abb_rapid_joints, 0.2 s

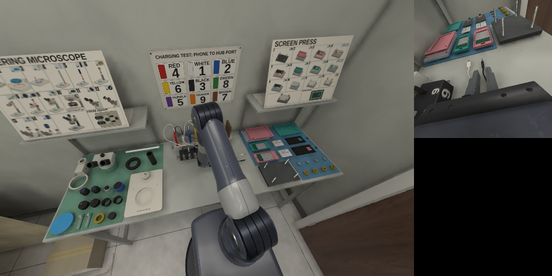R joints -10 69 98 -78 68 -14, 442 -136 28, 5 -91 -40, -100 -6 1, 16. Torso joints 538. Base. Head -12 48. Camera 18 137 762, 65 -14 -74, -21 -98 0
MoveAbsJ [-10.3,68.9,98.1,-77.6,68.4,-14.3], vmax, fine, tool0;
g_MoveTo 16.0;
Set_torso [538.2];
Set_base [0.0,0.0,0.0];
Set_head [-12.0,48.1];

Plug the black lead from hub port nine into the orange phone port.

MoveAbsJ [-9.6,68.7,98.0,-77.9,68.1,-14.5], vmax, fine, tool0;
Set_base [0.1,-0.1,0.0];
Set_head [-12.1,48.1];
